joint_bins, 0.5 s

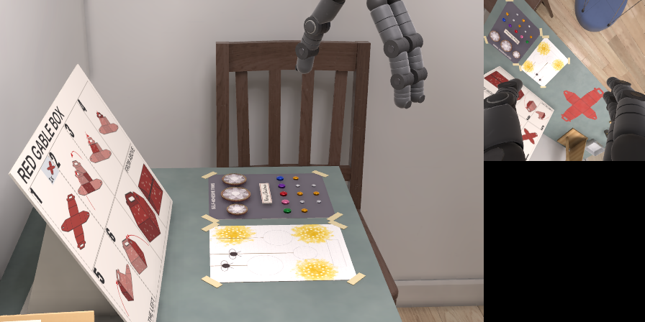R joints -19 140 24 125 -56 34 64, 595 -360 1125, 0 0 -100, -1 100 0, 152, tips 0 -90 177, 15 88 178, -15 88 178. Torso joints 639. Base. Camera 1353 212 1426, -63 -66 -42, -73 69 1

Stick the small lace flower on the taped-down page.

116 108 138 130 109 112 96 194 128 138 128 128 113 128 128 113 128 128 128 128 128
